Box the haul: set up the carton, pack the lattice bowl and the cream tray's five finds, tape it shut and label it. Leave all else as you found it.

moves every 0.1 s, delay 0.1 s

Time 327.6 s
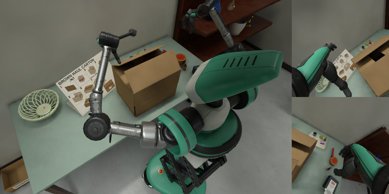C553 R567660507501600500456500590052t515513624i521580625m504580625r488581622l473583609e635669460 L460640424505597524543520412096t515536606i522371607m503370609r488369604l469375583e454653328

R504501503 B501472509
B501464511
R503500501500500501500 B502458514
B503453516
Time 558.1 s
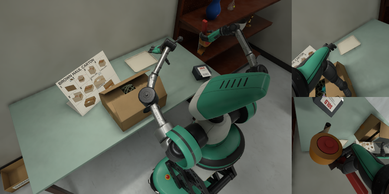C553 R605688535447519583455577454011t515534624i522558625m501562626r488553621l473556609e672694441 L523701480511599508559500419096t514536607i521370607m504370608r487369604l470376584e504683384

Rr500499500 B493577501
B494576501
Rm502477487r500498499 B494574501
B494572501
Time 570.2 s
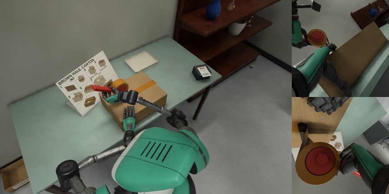C553 R443707414447507584445573459013t514527625i520553623m501558625r486559621l472557610e547733383 L480758395498571571502571429096t515536606i521370607m504369609r487369604l470376584e409719299

R469506479500500499500 L513505510e513505511
R470506478500500499500 L513506510e513505511
R471506479500500499500 L514507511m501501500
R471507480500500499500 L514509511
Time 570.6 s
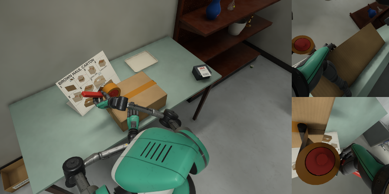C553 R431708405447506585447575461013t514527625i520553623m500558625r486559621l472557609e535732382 L485759399498570571502571430096t515536606i521369606m503368608r487369604l469376584e414721304

R470507481500500499500m505482490r501495498l502496499 L514510512i500501501l500499498
R472506482500500497500 L513511512i500502501m501503501
R481503489504500488500e476480500 L509511509l500498497
R492500498508501477500e478464507 L505511506i501503502l500498498
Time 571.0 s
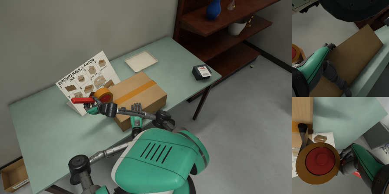C553 R420709396447507585451579463013t514528625i520553623m500558624r486558621l471557609e524729379 L490760402497569572502572431096t515536606i520369606m503368607r487369604l469376585e420724307

R498497504511501471500t512541481i500499500m505481490l501497499e478457507 Li501503502m501503502
R499496504512500470500t509538482i500497499m505480489l500498499e479451505 Ll500498497
R499496503512500470500t506535484i499494498l500500501e480447503 Lm502504502
R498494503511501471500t501532485i499490496m500479489l500501501e479448497 Li501504503m502504503l500499499
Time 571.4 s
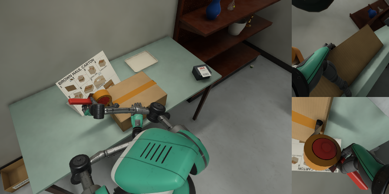C553 R419708396451512587487597479010t524535623i522559625m506560626r487555620l472553608e515713381 L490760402497569572502572431096t515536606i520369606m503368607r487369604l469374582e421724308

R492494498507501477500t496530485i498488495r501500501e476458489 Li502504503
R486493494503501484500t494528486i499487495m500480488r501500501l500501500e475470483 Lm502505503
R490499495500500491500t492527487m501481488e483483488 Li502504503m502505503l501501502
R496506499498500494500t490526487m502481488r500498500e493491494
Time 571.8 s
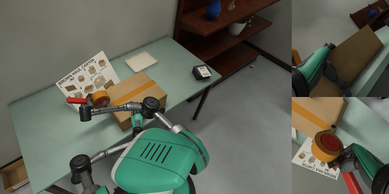C553 R415706394457517589516598489005t528539622i521559625m503557625r488554620l472555609e506696378 L490760402497569572502573431096t515536606i520369606m504368607r487369604l468373581e421724308

R502508504499499492500e496490497 Ll501502502
R503505505502499486500t489527486i499480492m501490497l500498500e493486493 Li502505504m502505503l501501502
R503503505504498481500r500498500e491480490 Lm502506503l502501502
R501502503505498480500e490477487 Ll502501502
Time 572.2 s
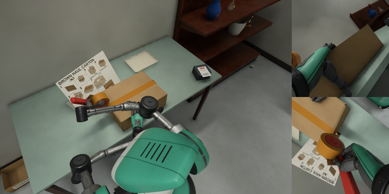C553 R416709395459523588533594491000t532544620i518561625m503554624r488552620l472554609e502690374 L491760402497569573502573431096t515536606i521369606m504369607r487369604l469375583e421724308

R501500503504499487500t489525487i502478491m501489496l501498499 Lm502506504l501501501
Ri502478491r500498499 Ll501500500
R502500503500500498500 Li502505504
Li502506504
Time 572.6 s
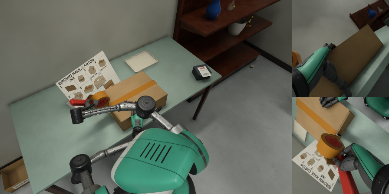C553 R415709395460524589543590494000t535545620i522559625m503550624r488550620l473552608e500686372 L491760403497569572502572431096t515536606i521369606m504368608r487369604l469375584e421724308

Lm501507503l501500500
R503501504501501497500
R504503503502501494500e495495495
R505506502502502491500e493493492 Lm501507504
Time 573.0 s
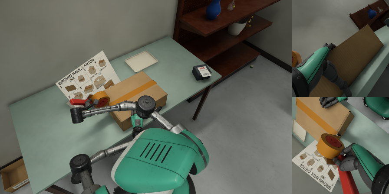C553 R416709395461526588543590493000t535545620i522559625m503550624r488549619l473552608e500686372 L491760403497569572502572431096t515536606i521370607m504369608r487369604l469375583e421724308

R505506501502502490500e493493491 Li502506504
R505510502502502491500e493497492
R505513504503501493500 Lm501508504
R504517505503501494500
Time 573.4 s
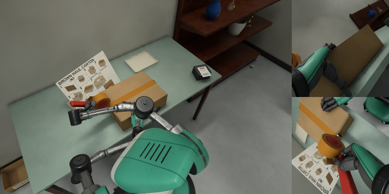C553 R416712394464528589550586493000t536546619i521559625m503549624r488549619l473552608e498684370 L491760403497569572502572431096t515536606i522370607m505369608r487369604l469375583e421724308

R503519504 Li501507504
R502519504503501495500
R502519504503501495500
R502518504504501495500 Lm500509504
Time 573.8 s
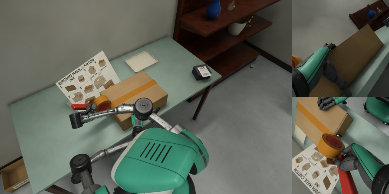C553 R416719393465528589552585494000t536546619i521559625m503549624r488549619l473552608e497687369 L491760403497569572501572431096t515536606i522370606m505369608r487369604l469375583e421724308

R503519504 Li500507505
R502509503501501498500
R501493502497501504500 Li500508505
R501474502494500508500
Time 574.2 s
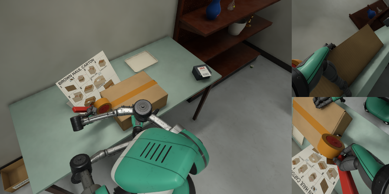C553 R415724393465528589551586493000t535546619i521559625m503549624r488549619l473552608e496690369 L491760403497569572501572431096t515536606i521369606m504369608r487369604l469375583e421724308

R504461504493500509500e513477510 Lm500509504
R506454505494500508500e513470508 Li501508505m500509504
R508452507494500507500e516472508
R509451507494500507500 Lm500510504
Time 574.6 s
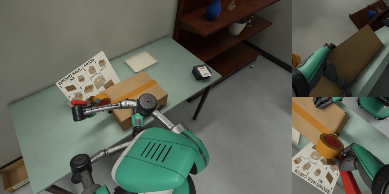C553 R417710394461532587539591484000t535545619i523559625m503550624r488549619l473552608e501683373 L491759403497569572501572431096t515536606i521370607m504369608r487369604l469375583e421724308

R510451508494500507500
R507461506496500506500
R504479504
hold
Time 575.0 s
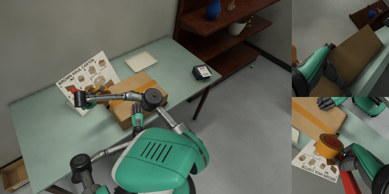C553 R420693396458534584530593477000t535545619i523559625m503550624r488549619l473552608e506675375 L491759403497569572501572431096t515536606i521370607m504369608r487369604l469375583e421724308

Li501508506m500510505
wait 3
R500501502 Ll501499499
R500502503 Li500509505
hold
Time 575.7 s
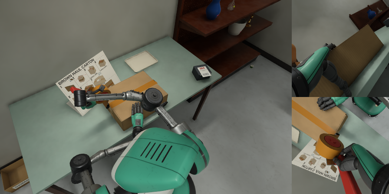C553 R420692396458534584530593478000t535545619i523559625m503550624r488549619l473552608e507675375 L491759403497569573501573431096t515536606i521370607m504369608r487369604l469374583e421724308

Ll502500501
Li501509505
hold
R501499502 Ll502501501
R513496512499505501500e511495506 L499508500l502501502
R530492525496511504500e526490515 L499504500
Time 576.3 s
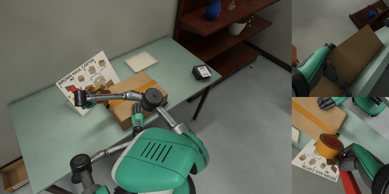C553 R420693397458534584530593478000t535545619i523559625m503550624r488549619l473552608e507675375 L491759403497569573501573431096t515536606i521370607m504369608r487369604l469375583e421724308

R544489536494516507500e536491521 L499500500
R547487538493517508500e537496521 L499497499l501499499
R547487537493518508500e534500519 L498494498
R545487535493518508500e534502516 L498493497i500504503l500499499
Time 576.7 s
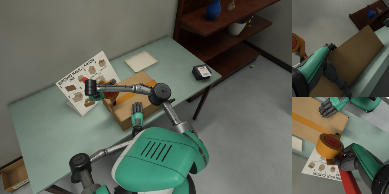C553 R437689411473538588515593465000t535545619i523559625m503550624r488549619l473552608e522672384 L491758403498570572501572430096t515536606i521375609m504374610r487369604l470376584e420722308

R545488533493519508500e532502514 L497491496m500503501
R545488531492520509500e531501511 L496490494i499499500m499500500
R542489525492521510500e528502509 L494490492i499494497m500495498
R537490518492521511500e524502507 L491491488i500493496m500493497
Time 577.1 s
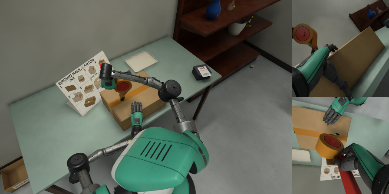C553 R453685423489544589495589455000t535545619i523559625m503550624r488549619l473552608e532673388 L490755402498571571502571429096t515536606i521377612m504378612r487369604l469375584e418721307

R532492511491521511500e521503506 L488493485i500495496m500494497
R529493508490522512500e521499503 L486494482i500498498m500496498e491496493
R528494506490523513500e524494501 L485495480
R528493504490523513500 L483493480
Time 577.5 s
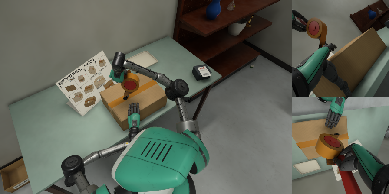C553 R468683429506554584467580450000t535545620i523559625m503550624r488549619l473552608e541674390 L486752396498571571502571429096t515536606i521370607m504370609r487369604l469375584e413719304

R527493503491520512500 L479491480498499500500
R524494502492517510500 L475487481497498499500e480486478
R520497500494512507500 L467482481495496498500e477479474
R516498497497507504500 L459477482493495498500e474474469
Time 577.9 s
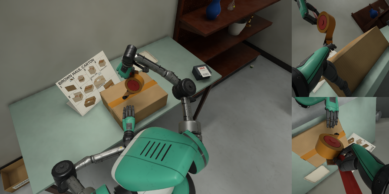C553 R480681430519567572439565455000t535545620i523559625m503550624r488549619l473552608e552673391 L476748388498573569504569428096t515536606i521370607m504370608r487369604l469375584e403713293

R513501496498503501500 L452474482491494497500e474471464
R511501496 L449472482490493497500e476469461
R510500496 L449469483490493497500e480466460
R510500495 L450470483490493497500e484469459
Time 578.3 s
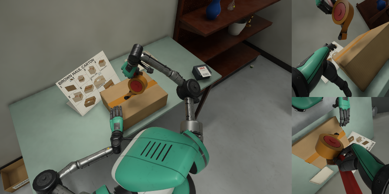C553 R484681429521569569435563457000t535545620i523559625m503551624r488549619l473552608e555674391 L459739381496579561511561421096t515536606i521370607m504370608r487369604l469375584e395704282

R510500495 L450470483490493497500e488471458
R510500495 L449470482490493497500e492473457
R510500495 L449470482490493497500e496476460
R510500496 L449470483490493496500e498480462
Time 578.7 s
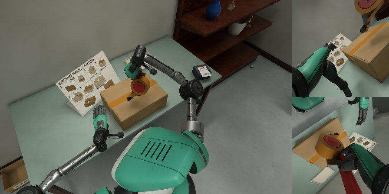C553 R489682428521569569435563457000t535545620i523559625m503551624r488549619l473552608e560676391 L437726373494588547523547415096t515536606i521370607m504370608r487369604l469375584e390690261

R510500496 L449471483490493496500e500483465
R510500496 L449471483490493497500
R510500495 L449470482489493497500
R510500495 L449470482489493497500
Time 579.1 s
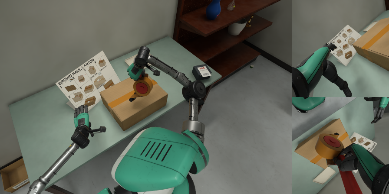C553 R492682426521569569435563457000t535545620i523559625m503551624r488549619l473552608e563676391 L419716367494593536532536412096t515536606i521370607m504370608r487369604l469375584e390686251

R510500496499501500500 L449471483490493496500
R510500496 L450472483490493497500
R507500497 L464479487493495498500
L483489494496498499500
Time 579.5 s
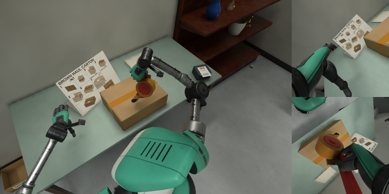C553 R497683425521569569435563457000t535545620i523559625m503551624r488549619l473552608e568678391 L396704359496598521543520412096t515536606i521370607m504370608r487369604l469375584e391682245

R501499498
L500500500
hold
hold
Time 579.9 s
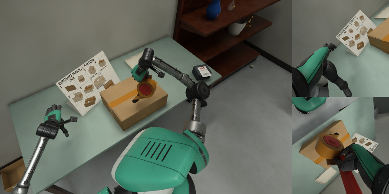C553 R497683424521569569435563457000t535545620i523559625m503551624r488549619l473552608e568678391 L394702358497598519543518412096t515536606i521370607m504370608r487369604l469375584e391682246

hold
R500497498 L501500499
hold
R500497498
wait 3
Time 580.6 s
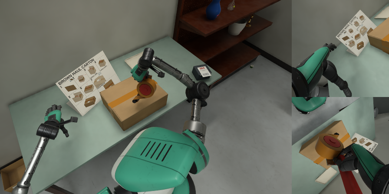C553 R497683424521569569435563457000t535545620i523559625m503551624r488549619l473552608e568678391 L394703358497598519543518412096t515536606i521370607m504370608r487369604l469375584e391682246

B500497501
B500492503
B500486505
B500481506
B500476507
